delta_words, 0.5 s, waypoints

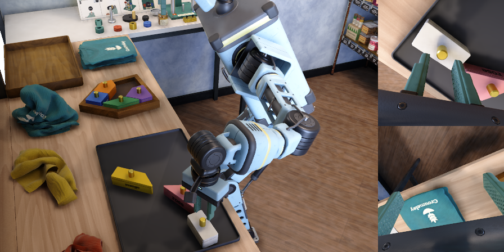R -110 648 1680, 0 100 0, 17 0 -99, 110. L 44 815 705, 0 100 1, -77 -1 63, 31. Base. Camera 909, 0 61 79, 100 -1 0

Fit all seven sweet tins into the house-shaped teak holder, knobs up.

R right 0 L left 2 down 40 away 1 tipaway 0 B500500500
